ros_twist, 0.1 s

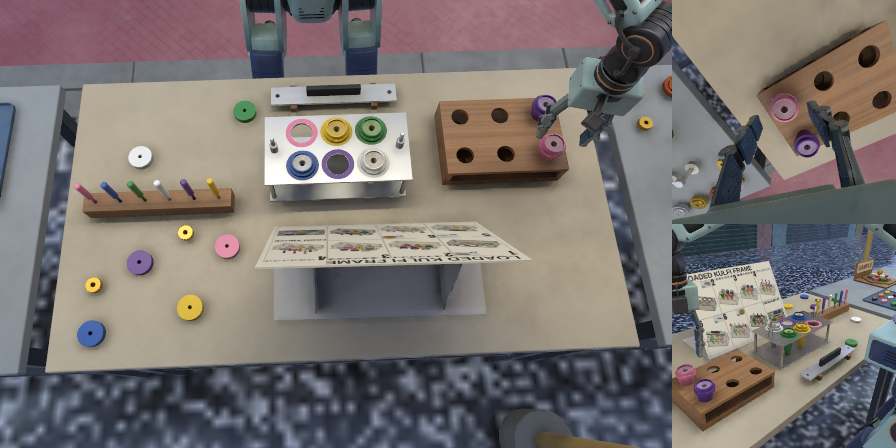R 446 478 150, -1 1 -100, -25 -97 0, 71. Base. Camera 907 18 1022, -32 2 -95, 4 100 1

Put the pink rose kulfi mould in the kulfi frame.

twist: {linear: {x: -0.001, y: 0.001, z: -0.041}, angular: {x: 0.00, y: 0.00, z: 0.00}}
gripper: {position: 0.071}
cmd_vel: {linear: {x: 0.000, y: 0.000}, angular: {z: 0.00}}
